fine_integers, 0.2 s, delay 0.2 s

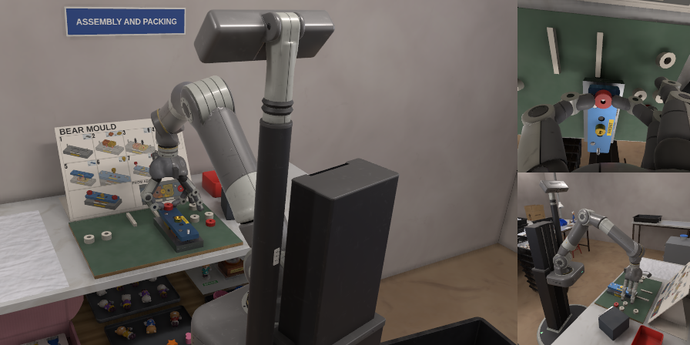R 626 -82 69, 0 0 -100, -17 -98 0, 25, tips 0 -26 157, 30 95 176, 0 22 160, -30 95 176. Base. Camera -639 729 812, 67 -63 -38, -66 -75 6
62608,-8203,6897,-31277,2740,73,2469,0,-2599,15741,3034,9475,17587,0,2200,15955,-3034,9471,17609,0,0,0

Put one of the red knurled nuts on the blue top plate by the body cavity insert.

62614,-8196,6866,-31310,2229,-36,2931,0,-2938,15759,3034,9464,17589,0,2506,15978,-3034,9433,17625,1,1,5
